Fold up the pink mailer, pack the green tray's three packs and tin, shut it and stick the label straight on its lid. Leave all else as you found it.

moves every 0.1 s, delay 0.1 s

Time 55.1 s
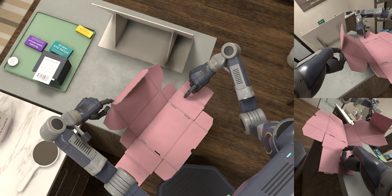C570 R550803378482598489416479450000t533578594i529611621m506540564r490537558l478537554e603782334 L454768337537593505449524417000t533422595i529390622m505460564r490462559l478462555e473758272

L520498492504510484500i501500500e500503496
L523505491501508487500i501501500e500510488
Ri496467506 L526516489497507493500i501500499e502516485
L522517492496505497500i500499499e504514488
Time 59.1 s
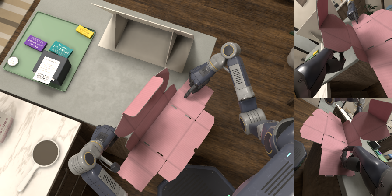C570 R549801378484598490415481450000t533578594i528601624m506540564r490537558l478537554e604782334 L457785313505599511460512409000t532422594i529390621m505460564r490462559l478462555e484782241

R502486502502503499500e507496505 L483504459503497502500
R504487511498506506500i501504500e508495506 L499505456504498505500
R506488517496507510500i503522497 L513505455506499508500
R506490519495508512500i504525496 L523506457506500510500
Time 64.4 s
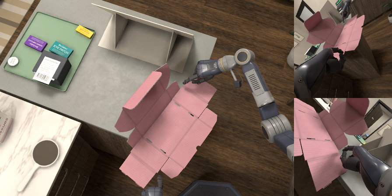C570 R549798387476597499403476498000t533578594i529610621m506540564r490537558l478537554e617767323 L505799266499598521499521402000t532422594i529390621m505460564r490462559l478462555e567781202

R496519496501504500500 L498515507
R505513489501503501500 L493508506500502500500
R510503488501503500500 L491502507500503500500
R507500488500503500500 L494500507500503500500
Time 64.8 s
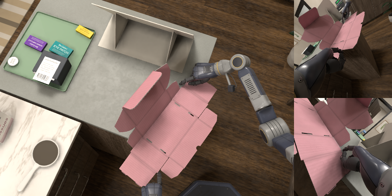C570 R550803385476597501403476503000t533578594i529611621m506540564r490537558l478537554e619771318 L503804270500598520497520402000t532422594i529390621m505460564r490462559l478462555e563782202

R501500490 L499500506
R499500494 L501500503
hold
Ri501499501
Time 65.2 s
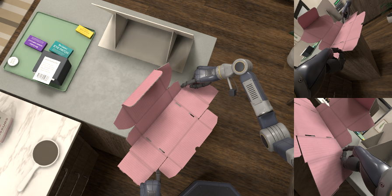C570 R551804382475597501403475504000t533578594i528611621m506540564r490537558l478537554e619773315 L503804272500598520496520402000t532422594i528391622m505460564r490462559l478462555e561783202

Li500498499
hold
Ri501498501
Ri501499500 L500499500i501498500
Ri502499500
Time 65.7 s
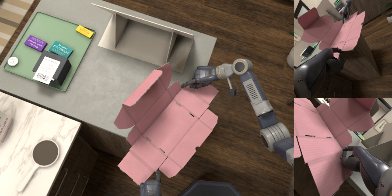C570 R551803382475597501403475504000t533578594i529610622m506540564r490537558l478537554e619773316 L503804272500598520496520402000t532422594i529390621m505460564r490462559l478462555e561783202

hold
Ri501498500
Li500498499
hold
Ri501498501
L500499499 B500501499
Li500499499 B500503497
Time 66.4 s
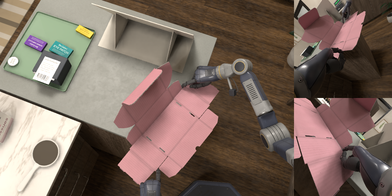C570 R551804382475597501403475504000t533578594i529610621m506540564r490537558l478537554e619773315 L503804272500598520496520402000t532422594i529390621m505460564r490462559l478462555e561783202

Ri500498501 B501504496
B501505495
B501507494
L500500499 B501508492
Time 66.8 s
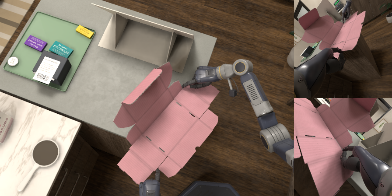C570 R551804382475597501403475505000t533578594i529610621m506540564r490537558l478537554e619773314 L502803272501598520494520402000t532422594i529389621m505460564r490462559l478462555e559783201

Ri500497501 B502508491
Li500500501 B502509491
B502510491
B501510490
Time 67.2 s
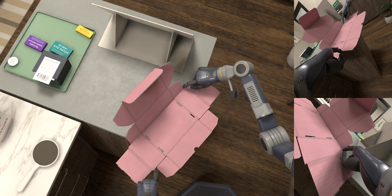C570 R552804381475597502403475508000t533578594i529610621m506540564r490537558l478537554e617773311 L499804273501598520492520402000t532422594i529389621m505460564r490462559l478462555e555783200

Li500499500 B501510490
Li500498499 B502510490
Li500501500 B502510490
B502509490
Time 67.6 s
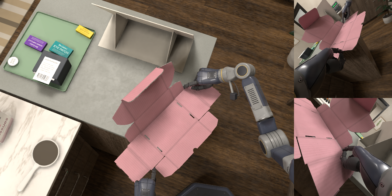C570 R553803380475597502404475511000t533578594i529610621m506540564r490537558l478537554e616773308 L497803273502598520489521403000t532422594i529389622m505460564r490462559l478462555e550783199

Li500501500 B502509490
B501509491
B501508493
B501506494
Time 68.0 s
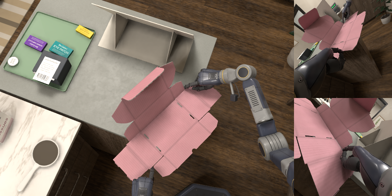C570 R554804379476597503404475514000t533578594i529610621m506540564r490537558l478537554e615773306 L495804274502598520486520403000t532422594i529390622m505460564r490462559l478462555e546783198

B501505494
B501504496
B501503497
hold
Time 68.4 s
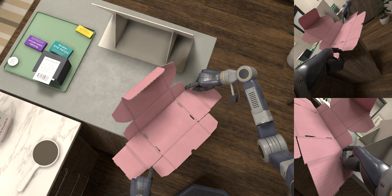C570 R554803379476597503404475515000t533578594i529610621m506540564r490537558l478537554e615773305 L494804274503598520485520403000t532422594i529390622m505460564r490462559l478462555e544783198

hold
B500501499
B500503497
B501505496
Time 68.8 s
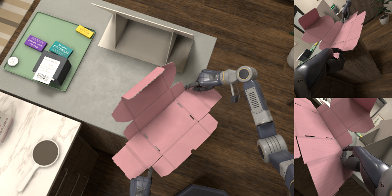C570 R554804378476597503404475515000t533578594i529610621m506540564r490537558l478537554e614773304 L494803275503598520484520403000t532422594i529390622m505460564r490462559l478462555e543783198

B501506495
B501506493
B501507492
B502509492
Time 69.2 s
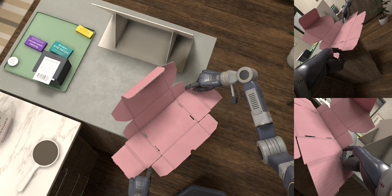C570 R555803378476597504405475517000t533578594i529610621m506540564r490537558l478537554e614773302 L492804275503598520482520404000t532422594i529390622m505460564r490462559l478462555e540783198

B502509491
B501510490
B501510490
B502510490
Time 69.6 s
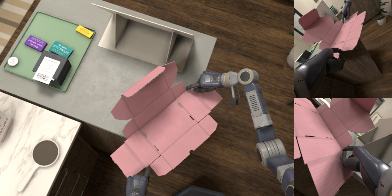C570 R555804377476597505405475520000t533578594i529610621m506540564r490537558l478537554e612773299 L490804276504598520480520404000t532422594i529390622m505460564r490462559l478462555e536783197

B502510490
B502510490
B502509490
B502508491
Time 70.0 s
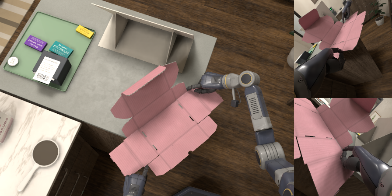C570 R556804376476597505406475523000t533578594i529610621m506540564r490537558l478537554e611773297 L488804277504598520477520405000t532422594i529390622m505460564r490462559l478462555e531783197

B501508493
B501507494
B501505494
B501504495
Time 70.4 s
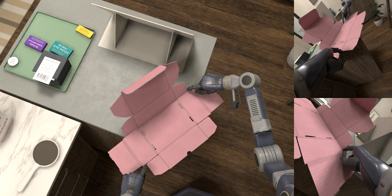C570 R557803375476597506406475525000t533578594i529610621m506540564r490537558l478537554e609773295 L486804277505598520475520405000t532422594i529390622m505460564r490462559l478462555e528783196

B500503497
hold
hold
B500502499
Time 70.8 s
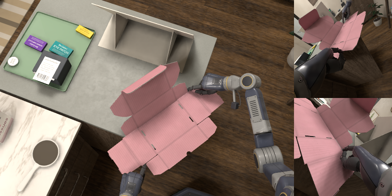C570 R557803375476597506407475526000t533578594i529610621m506540564r490537558l478537554e609773294 L486804278505598520474520406000t532422594i529390621m505460564r490462559l478462555e527783196

B501503497
B501504495
B501505494
B501507494
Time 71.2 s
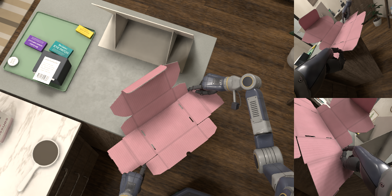C570 R558804374476597506407475527000t533578594i529610621m506540564r490537558l478537554e609773293 L485804278505598520473520406000t532422594i529390622m505460564r490462559l478462555e525783196

B501508493
B502509491
Ri500497501 B502509490
B502510490
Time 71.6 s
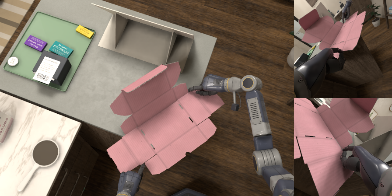C570 R558803373476597507407475529000t533578594i529610621m506540564r490537558l478537554e607773291 L483803279506598520471520407000t532422594i529390622m505460564r490462559l478462555e521783196

B501510490
B502510490
B502510490
B502510490
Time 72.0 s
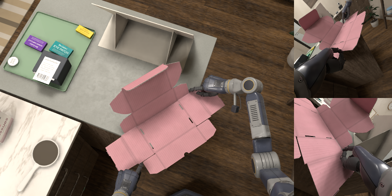C570 R559803372477597508408475532000t533578594i529610621m506540564r490537558l478537554e605773288 L481803280506598520468520408000t532422594i529390622m505460564r490462559l478462555e517783196

B501509491
B501508492
B501508492
B502507493
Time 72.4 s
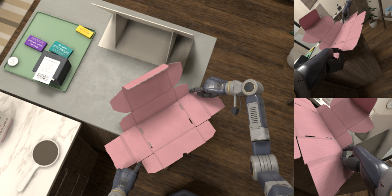C570 R559803371477597508409475534000t533578594i529610621m506540564r490537558l478537554e603773286 L479804281507598519465520408000t532422594i529390622m505460564r490462559l478462555e513783196

B501506494
R500500499500500499500 B501505495
R500499499 B501503497
B500502498
